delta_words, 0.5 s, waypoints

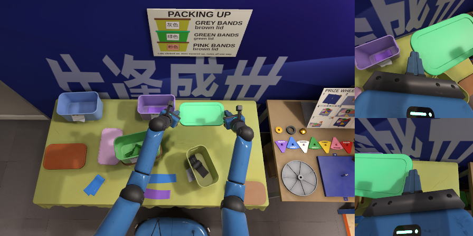R 263 1153 499, -18 65 74, 97 -1 25, 0. L -1 1155 500, 39 72 58, 83 0 -56, 0. Base. Camera 2247, 0 93 38, 100 0 0

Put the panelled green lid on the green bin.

R left 4 tipleft 1 open 1 L right 4 up 1 near 1 tipaway 0 B489514502
